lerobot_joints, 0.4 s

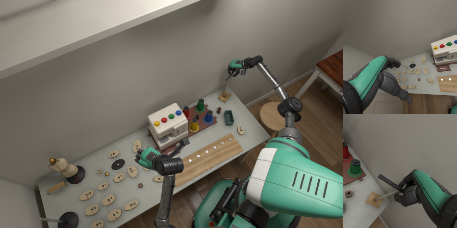R joints 51 74 -29 60 84 -64 -23, 520 -628 289, 2 -1 -100, 100 -1 2, 5, tips 15 31 124, 16 59 126, 6 43 74, -10 40 66, -22 40 59. L joints 110 43 -50 94 75 -115 43, 462 206 617, 0 0 -100, -100 0 0, 96, tips 15 12 123, 21 -106 124, 4 -106 125, -13 -107 122, -28 -104 102. Torso joints 298. Base. Camera 218 357 1507, 32 -36 -88, -79 -61 -4
{"right_j1.pos": 51.2, "right_j2.pos": 73.5, "right_j3.pos": -29.4, "right_j4.pos": 60.1, "right_j5.pos": 84.4, "right_j6.pos": -64.3, "right_j7.pos": -22.8, "right_grip.pos": 6, "right_thumb_x.pos": 15.4, "right_thumb_y.pos": 30.7, "right_thumb_z.pos": 124.3, "right_index_x.pos": 16.0, "right_index_y.pos": 59.1, "right_index_z.pos": 125.8, "right_middle_x.pos": 6.4, "right_middle_y.pos": 43.2, "right_middle_z.pos": 73.6, "right_ring_x.pos": -9.8, "right_ring_y.pos": 40.3, "right_ring_z.pos": 66.0, "right_little_x.pos": -21.7, "right_little_y.pos": 39.5, "right_little_z.pos": 59.5, "left_j1.pos": 110.2, "left_j2.pos": 42.6, "left_j3.pos": -50.3, "left_j4.pos": 93.9, "left_j5.pos": 75.0, "left_j6.pos": -115.4, "left_j7.pos": 42.5, "left_grip.pos": 100, "left_thumb_x.pos": 15.0, "left_thumb_y.pos": 12.0, "left_thumb_z.pos": 123.1, "left_index_x.pos": 21.1, "left_index_y.pos": -105.7, "left_index_z.pos": 124.2, "left_middle_x.pos": 4.0, "left_middle_y.pos": -106.2, "left_middle_z.pos": 125.3, "left_ring_x.pos": -12.5, "left_ring_y.pos": -106.9, "left_ring_z.pos": 121.5, "left_little_x.pos": -28.1, "left_little_y.pos": -104.4, "left_little_z.pos": 102.2, "t1.pos": 298.2, "forward.pos": 0.0, "left.pos": 0.0, "turn_left.pos": 0.0}

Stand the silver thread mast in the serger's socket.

{"right_j1.pos": 51.2, "right_j2.pos": 73.4, "right_j3.pos": -29.5, "right_j4.pos": 59.9, "right_j5.pos": 84.4, "right_j6.pos": -64.4, "right_j7.pos": -22.9, "right_grip.pos": 0, "right_thumb_x.pos": 15.3, "right_thumb_y.pos": 37.0, "right_thumb_z.pos": 124.3, "right_index_x.pos": 17.2, "right_index_y.pos": 50.7, "right_index_z.pos": 125.0, "right_middle_x.pos": 6.3, "right_middle_y.pos": 43.7, "right_middle_z.pos": 74.4, "right_ring_x.pos": -9.9, "right_ring_y.pos": 39.7, "right_ring_z.pos": 66.0, "right_little_x.pos": -21.4, "right_little_y.pos": 39.3, "right_little_z.pos": 59.1, "left_j1.pos": 110.2, "left_j2.pos": 42.6, "left_j3.pos": -50.3, "left_j4.pos": 93.9, "left_j5.pos": 75.0, "left_j6.pos": -115.4, "left_j7.pos": 42.5, "left_grip.pos": 100, "left_thumb_x.pos": 15.0, "left_thumb_y.pos": 12.0, "left_thumb_z.pos": 123.1, "left_index_x.pos": 21.1, "left_index_y.pos": -105.7, "left_index_z.pos": 124.2, "left_middle_x.pos": 4.0, "left_middle_y.pos": -106.2, "left_middle_z.pos": 125.3, "left_ring_x.pos": -12.5, "left_ring_y.pos": -106.9, "left_ring_z.pos": 121.5, "left_little_x.pos": -28.1, "left_little_y.pos": -104.4, "left_little_z.pos": 102.2, "t1.pos": 298.1, "forward.pos": -0.1, "left.pos": 0.0, "turn_left.pos": 0.0}
